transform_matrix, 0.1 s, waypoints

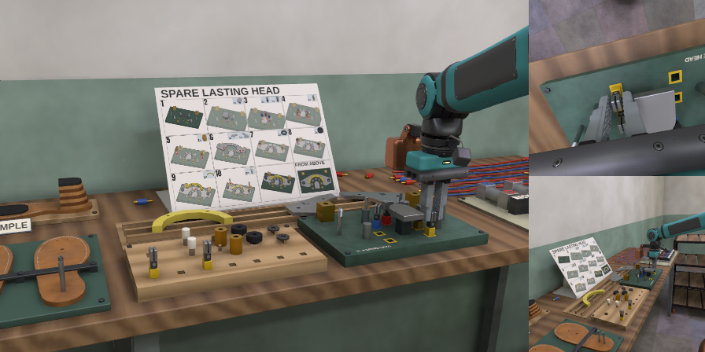R 253 -575 42, 0 0 -100, 82 57 0, 17. Base. Camera 348 403 379, 23 -93 -28, -97 -24 2
matrix: -0.571 0.821 0.000 0.253 0.821 0.571 0.000 -0.575 0.000 0.000 -1.000 0.042; gripper: 0.017
base: 0.000 0.000 0.000

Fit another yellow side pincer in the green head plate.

matrix: -0.565 0.825 0.002 0.253 0.825 0.565 0.000 -0.576 -0.001 0.002 -1.000 0.048
base: 0.000 -0.001 0.001
